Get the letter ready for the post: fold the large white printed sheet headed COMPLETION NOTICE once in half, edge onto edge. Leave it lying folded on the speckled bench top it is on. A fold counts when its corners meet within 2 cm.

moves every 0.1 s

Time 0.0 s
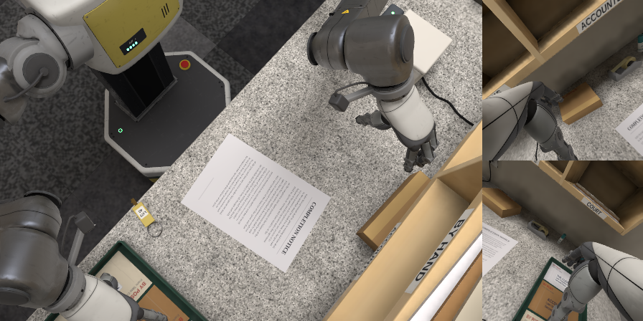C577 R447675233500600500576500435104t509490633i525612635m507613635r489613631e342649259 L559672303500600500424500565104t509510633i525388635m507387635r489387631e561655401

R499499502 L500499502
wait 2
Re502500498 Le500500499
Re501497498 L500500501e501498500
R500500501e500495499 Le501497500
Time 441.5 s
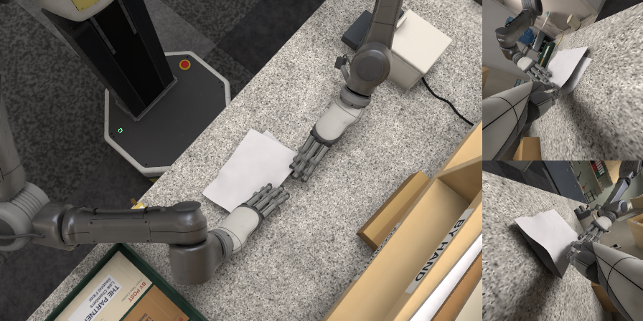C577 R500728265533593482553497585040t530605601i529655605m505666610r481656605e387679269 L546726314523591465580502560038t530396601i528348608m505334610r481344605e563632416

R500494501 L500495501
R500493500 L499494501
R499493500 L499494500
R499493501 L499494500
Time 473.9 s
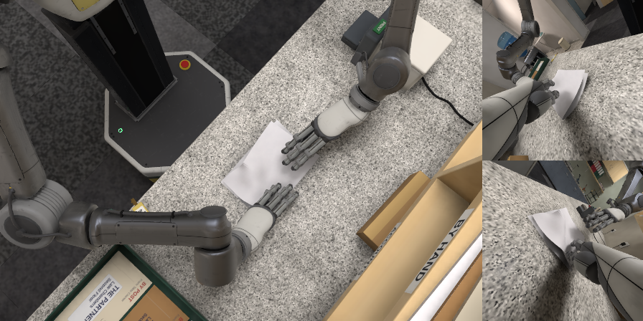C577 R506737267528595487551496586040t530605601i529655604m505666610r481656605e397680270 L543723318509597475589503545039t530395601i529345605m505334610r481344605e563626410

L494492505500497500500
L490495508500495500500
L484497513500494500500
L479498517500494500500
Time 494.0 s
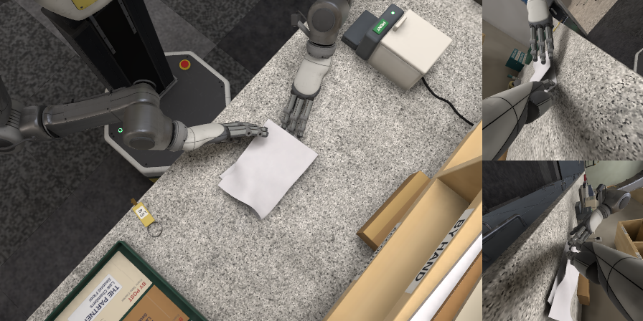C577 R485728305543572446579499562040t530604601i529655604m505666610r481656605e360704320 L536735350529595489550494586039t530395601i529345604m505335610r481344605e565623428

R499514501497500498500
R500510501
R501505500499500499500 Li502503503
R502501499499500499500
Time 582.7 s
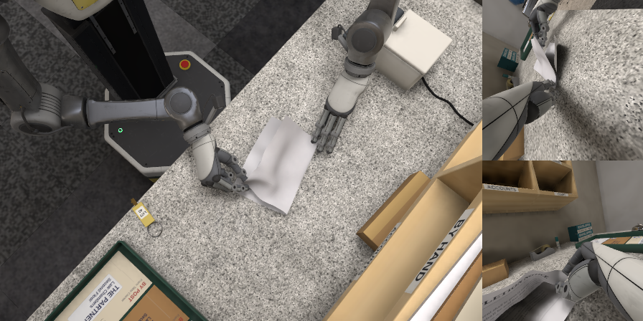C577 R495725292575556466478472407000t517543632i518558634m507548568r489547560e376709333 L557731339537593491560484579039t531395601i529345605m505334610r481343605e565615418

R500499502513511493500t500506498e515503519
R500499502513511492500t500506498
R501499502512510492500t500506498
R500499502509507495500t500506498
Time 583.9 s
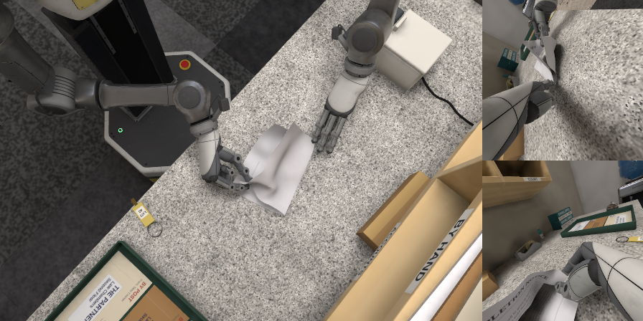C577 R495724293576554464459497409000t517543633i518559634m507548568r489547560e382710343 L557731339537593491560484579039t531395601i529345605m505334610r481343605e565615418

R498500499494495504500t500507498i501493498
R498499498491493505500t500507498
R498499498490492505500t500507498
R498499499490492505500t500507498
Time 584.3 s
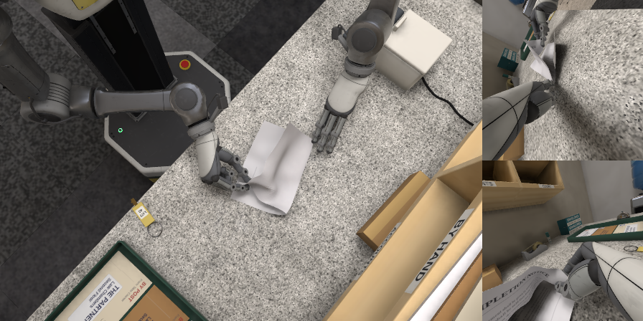C577 R495725292576555465469482406000t517543633i518559634m507548568r489547560e379710339 L557731339537593491560484579039t531395601i529345605m505334610r481343605e565615418

R498500499490492506500t500507497i501492497
R498500499490492506500t500507497e492497480
R498500498491492505500t500507498
R498499498491492505500t500507498
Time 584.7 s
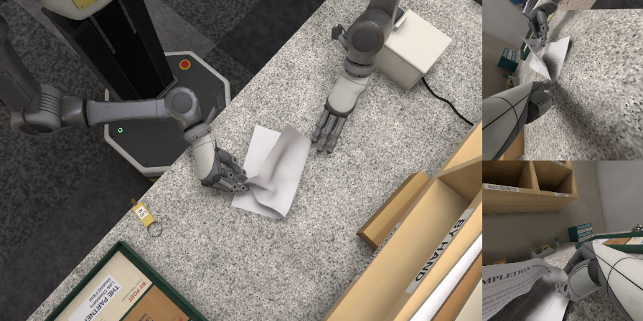C577 R495725292575557465482467407000t518544633i518558634m507548568r489547560e376709331 L557731339537593492560484579039t531395601i529345605m505334610r481343605e565615418

R498499499490492506500t500507498
R498500499490492506500t500507498
R498500499490492506500t500507498
R499500499490492505500t500507498
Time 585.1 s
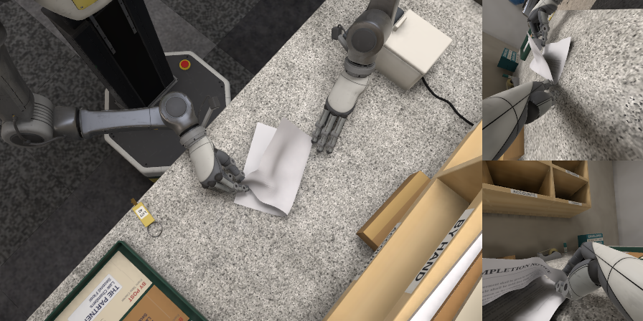C577 R494725291574558465496452412000t518544633i518559634m507548568r489547560e372708324 L557731339537593491560484579039t531395601i529345605m505334610r481343605e565615418

R498499499491492505500t500507497
R498500499491491506500t500507497
R498499499491491506500t500507497
R499500499491491506500t500507498e495493478
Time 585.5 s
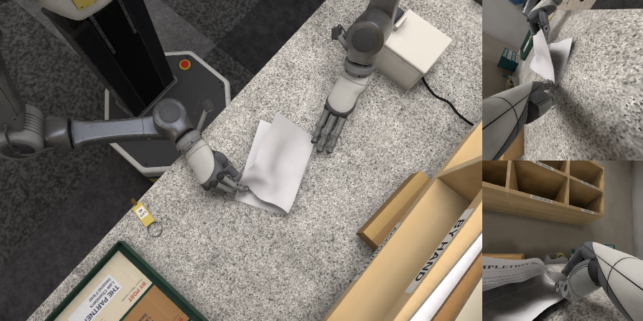C577 R494725291573560467511441420000t517543633i518558634m507548568r489547560e369705317 L557731339537593492560484579039t531395601i529345605m505334610r481343605e565615418

R499499499491492505500t500507498
R499500499490492505500t500508498
R499500500490491506500t500507498
R499500500491491506500t500507497
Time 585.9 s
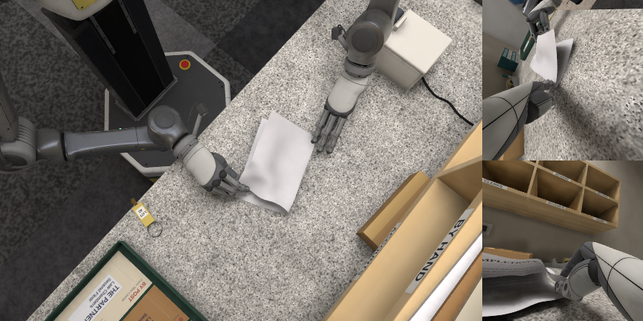C577 R494725290572561467526432431000t517544633i518558634m507548568r489547560e367702309 L557731339537593492560484579039t531395601i529345605m505334610r481343605e565615418

R499499499491491506500t500507497
R499499499491491506500t500507497
R499499499491492505500t500508498
R500499500493494504500t500508498
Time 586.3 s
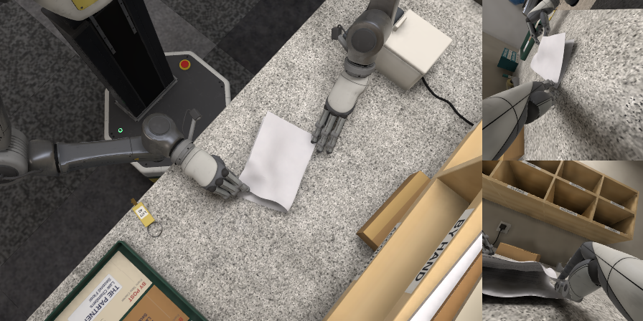C577 R494725290571562467539426445000t517543633i518558634m507548568r489547560e365699302 L557731339537593492560483579039t531395601i529345605m505334610r481343605e565615418

Rt500508498
Rt500507497
R499500500500499500500t500508497
Rt500508497
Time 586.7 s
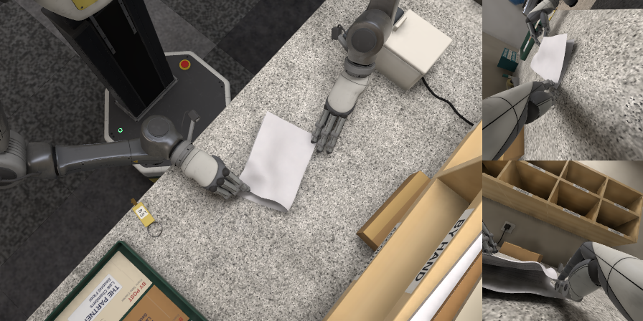C577 R494726290571563468541426447000t517543633i518558634m507548568r489547560e365698300 L557731339537593492560484579039t531395601i529345605m505334610r481343605e565615418

R499499500t500508497
Rt500508497
Rt500508498
Rt500508498
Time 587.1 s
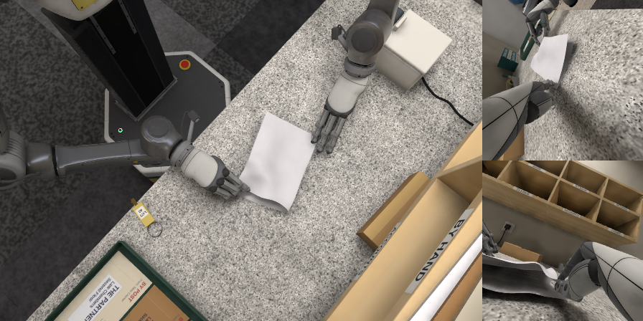C577 R494725290571563468541426447000t517543633i518558634m507548568r489547560e365698300 L557731339537593492560483579039t531395601i529345605m505334610r481343605e565615418

Rt500508497
Rt500508497
Rt500508497
Rt500508497
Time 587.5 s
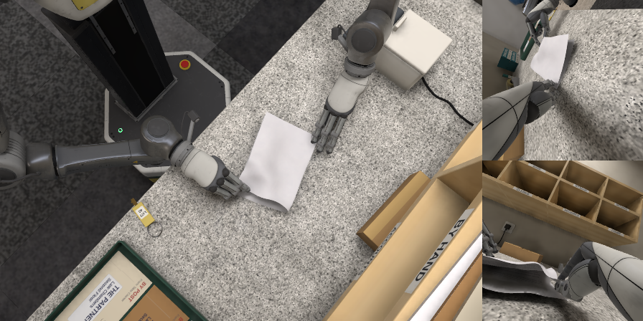C577 R494725290571563468541426447000t517543633i518558634m507548568r489547560e365698300 L557731339537593492560483579039t531395601i529345605m505334610r481343605e565615418

R499500500499499501500t500506498i501494498m500500501r500500501
R500500500497497503500t499502500i500498500m500500504r500498505
R501499500496496504500t499494501i499506501m500499510r500500507e502495488
R501498499496496504500t499492501i499508501m500499506r500498509
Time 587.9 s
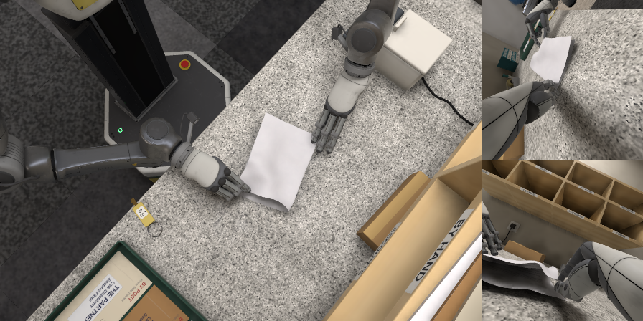C577 R495726290569564468546426452000t517540634i517561635m507547575r489546566e365697297 L557731339537593492560484579039t531395601i529345605m505334610r481343605e565615418

R502497499497495504500i499506501
R502497500496495504500i499503500m499500502r500498504
R502497500496495504500t500498500i500503500
R502497500496495505500t500498500m500500502
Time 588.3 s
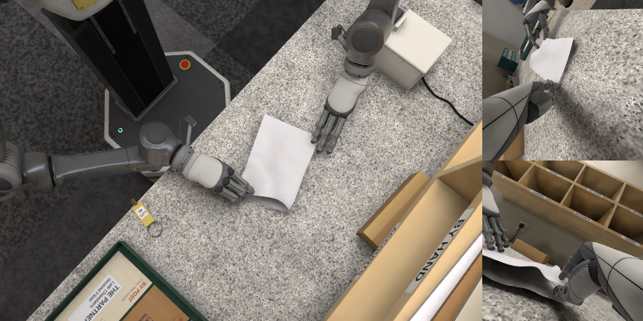C577 R496725289568567469554426459006t516535634i517566635m507547578r489543571e365695293 L557731339537593492560483579039t531395601i529345605m505334610r481343605e565615418

R502497500497495505500t500498500i500503500m500500502
R502498500497495504500t499495500i499505500m500500502
R502498500496495504500t499492500i499508500
R502498500496495504500t498490500i499510500
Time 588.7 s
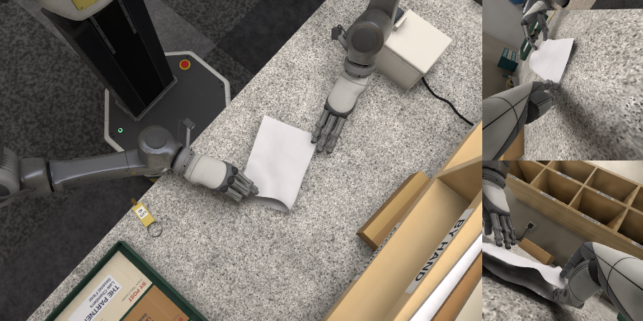C577 R497724289565570470562428468016t515528634i516573635m507547580r489543572e366692290 L557731339537593492560483579039t531395601i529345605m505334610r481343605e565615418

R500498501498497503500t499493500i500507500
R496499503
R493500504
R491500505
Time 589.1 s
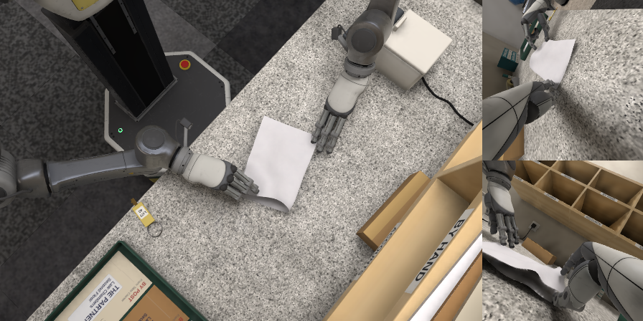C577 R495724290564571471564429469024t514523634i516578635m507547580r489543572e365691289 L557731339537593492560483579039t531395601i529345605m505334610r481343605e565615418

R490499505
R489499505499499500500
R489500505
R488500506500500500500
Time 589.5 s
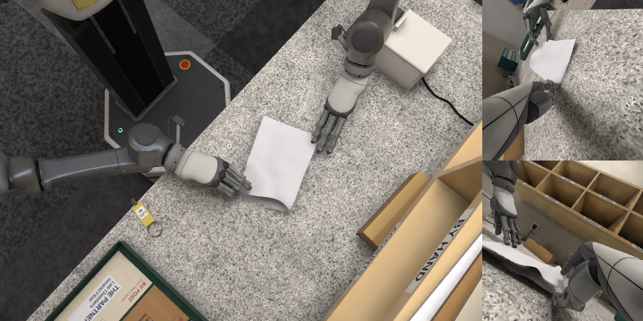C577 R491725292564571471564429470024t514523634i516578635m507547580r489543572e361691289 L557731339537593492560483579039t531395601i529345605m505334610r481343605e565615418

R487498507e492496500
R485497507
R484496508
R483495509
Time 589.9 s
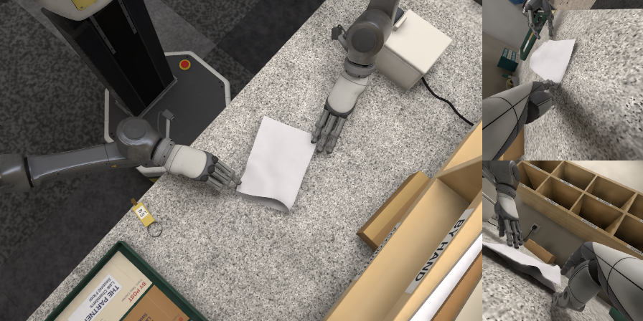C577 R485723295564571471564429470024t514523634i517578635m507547580r489543572e356689290 L557731339537593492560483579039t531395601i529345605m505334610r481343605e565615418

R487496507
R493498503
hold
hold
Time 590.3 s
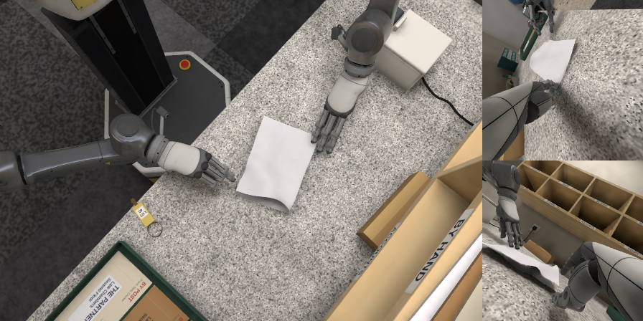C577 R482723296564571471564429470024t514523634i517578635m507547580r489543572e353688291 L557731339537593492560483579039t531395601i529345605m505334610r481343605e565615418

hold
hold
R499499501
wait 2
L499498501
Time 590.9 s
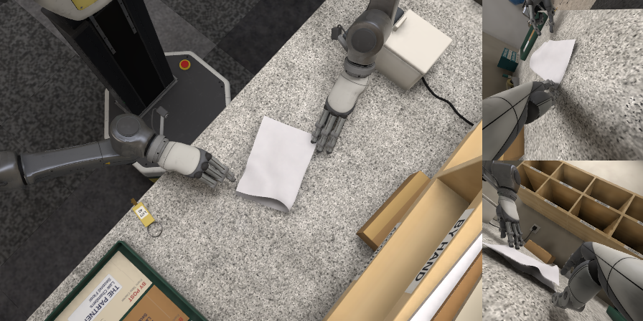C577 R482723296564571471564429470024t514523634i517578635m507547580r489543572e353688291 L557731339537593492560483579039t531395601i529345605m505334610r481343605e565615418

L499497501
L499496500
hold
L499497501
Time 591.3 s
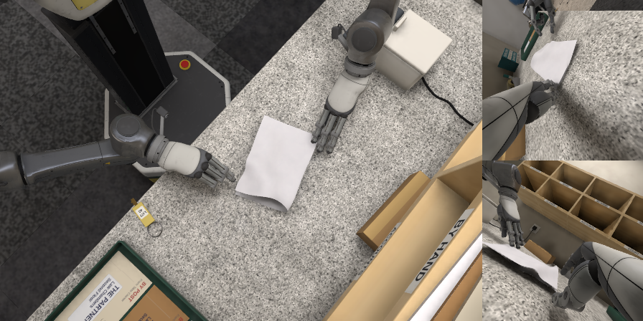C577 R482723296564571471564429470024t514523634i516578635m507547580r489543572e353688291 L557730338537593492560483579039t531395601i529345605m505334610r481343605e565614418

L499497501
L500497501
L499497501
L499497501
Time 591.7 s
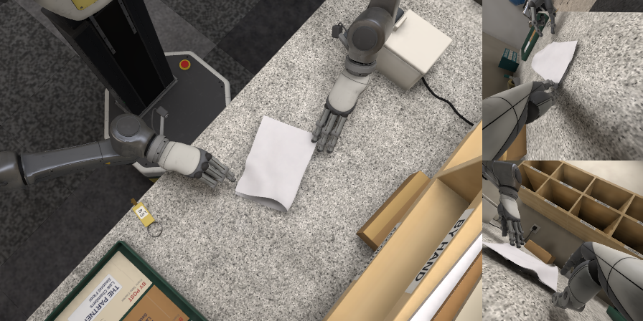C577 R482723296564571471564429470024t514523634i517578635m507547580r489543572e353688291 L557729339537593491560483579039t531395601i529345605m505334610r481343605e565613418

L499497501
L500497500
hold
hold
L499499501
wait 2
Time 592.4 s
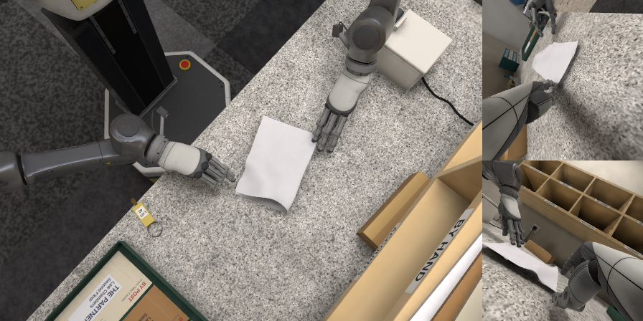C577 R482723296564571471564429470024t514523634i516578635m507547580r489543572e353688291 L557728339537593492560483579039t531395601i529345605m505334610r481343605e565613418

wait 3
L499498501
hold
L499497500
L499497500
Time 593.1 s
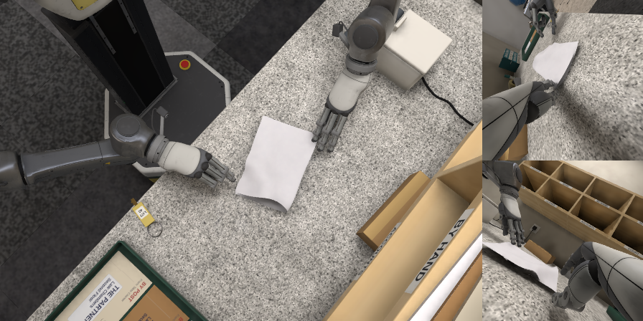C577 R482723296564571471564429470024t514523634i517578635m507547580r489543572e353688291 L557728339537593492560483579039t531395601i529345605m505334610r481343605e565612418

L499497500
L500497501
L500496501
L499496501
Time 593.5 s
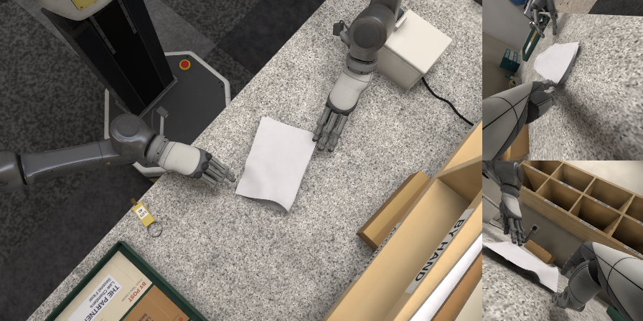C577 R482723296564571471564429470024t514523634i516578635m507547580r489543572e353688291 L557727339537593491560483579039t531395601i529345605m505334610r481343605e565611418

L499496500
L499495500
L499495501
L499495501
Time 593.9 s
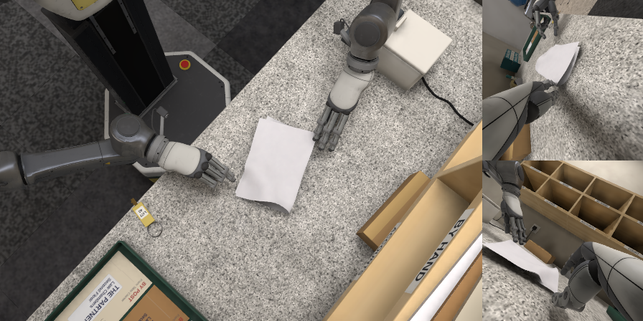C577 R482723296564571471564429470024t514523634i516578635m507547580r489543572e353688291 L557725339537593492560483579039t531395601i529345605m505334610r481343605e565609418

L499494501
L499494501
L499494501
L499494500
